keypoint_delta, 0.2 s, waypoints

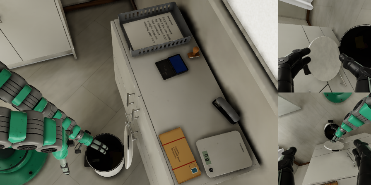R -220 940 176, 0 100 0, -10 0 99, 126, tips 0 -75 146, 12 74 147, -12 74 147. L -138 1328 263, 64 71 -30, -64 71 29, 64, tips 0 42 145, 12 -40 146, -12 -40 147. Camera 1943, 5 91 41, 100 -5 0

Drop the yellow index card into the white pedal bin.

R500500500500500500500500500 L501468497502500500504491497t500500500i500500500m500500500
